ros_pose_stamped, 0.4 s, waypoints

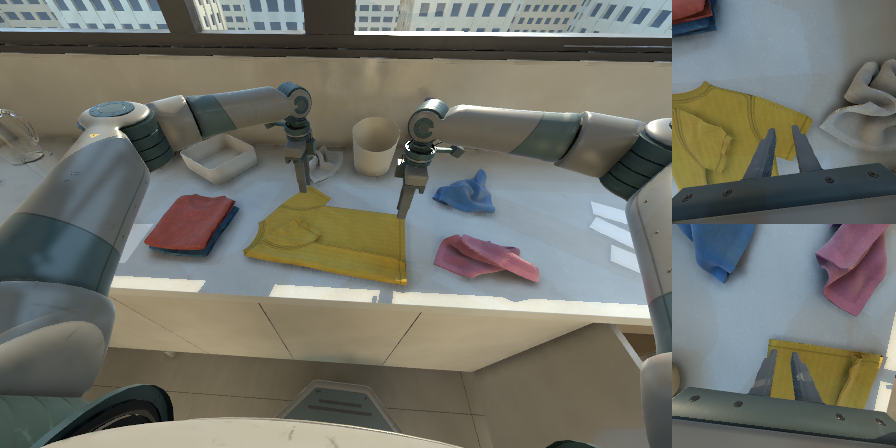R 627 -136 54, -1 0 -100, -100 8 1, 26. L 717 171 54, -1 -1 -100, 100 -8 -1, 30. Base. Head 6 47. Camera 136 8 517, 67 7 -74, 10 -99 0
right_pose: {position: {x: 0.6268, y: -0.1365, z: 0.0542}, orientation: {x: 0.679, y: -0.734, z: -0.004, w: 0.002}}
right_gripper: {position: 0.0261}
left_pose: {position: {x: 0.7165, y: 0.1713, z: 0.0536}, orientation: {x: -0.733, y: -0.680, z: 0.007, w: 0.002}}
left_gripper: {position: 0.0299}
base: {forward: 0.0000, left: 0.0000, turn_left: 0.000}
head: {pan: 0.102, tilt: 0.829}

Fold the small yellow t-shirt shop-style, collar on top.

right_pose: {position: {x: 0.6427, y: -0.1383, z: 0.0278}, orientation: {x: 0.679, y: -0.734, z: -0.001, w: -0.001}}
left_pose: {position: {x: 0.7416, y: 0.1691, z: 0.0277}, orientation: {x: -0.733, y: -0.680, z: 0.004, w: 0.000}}
